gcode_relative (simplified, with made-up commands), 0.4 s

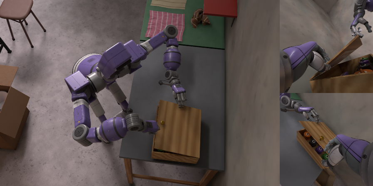R 528 -27 1020, -7 -7 -100, 43 90 -9, 32, tips 15 24 124, 23 71 125, 6 72 125, -10 40 65. L 492 245 945, 78 -41 -47, -49 5 -87, 14, tips 15 -32 125, 23 -61 126, 6 -61 125, -10 -40 66. Base. Camera 1015 -444 2583, -39 29 -87, 61 79 -1

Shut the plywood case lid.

T1 G91 G1 X2.9 Y53.4 Z14.0 A-4.2 B3.8 C0.0 S39.3
T1 M100 (thumb) 0.0 -4.4 0.6
T1 M100 (index) 0.4 2.7 0.1
T1 M100 (middle) 0.5 2.4 0.6
T1 M100 (ring) 0.1 -0.5 1.7
T2 G91 G1 X0.0 Y0.0 Z0.0 A0.0 B0.0 C0.0 S11.4
